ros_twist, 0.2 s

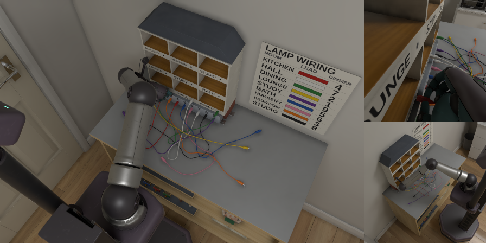R 648 233 72, 50 -3 -87, -5 -100 0, 0, tips 17 36 106, 19 56 108, 7 45 63, -10 43 56, -22 42 51. Base. Camera -88 -370 1327, 43 30 -85, 51 -86 -5

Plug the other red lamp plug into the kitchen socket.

twist: {linear: {x: 0.021, y: 0.000, z: 0.004}, angular: {x: 0.00, y: 0.00, z: 0.00}}
gripper: {position: 0.000}
thumb: {thumb_x: 0.000, thumb_y: 0.000, thumb_z: 0.000}
index: {index_x: 0.000, index_y: 0.000, index_z: 0.000}
middle: {middle_x: 0.000, middle_y: 0.000, middle_z: 0.000}
ring: {ring_x: 0.000, ring_y: 0.000, ring_z: 0.000}
little: {little_x: 0.000, little_y: 0.000, little_z: 0.000}
cmd_vel: {linear: {x: 0.000, y: 0.000}, angular: {z: 0.00}}
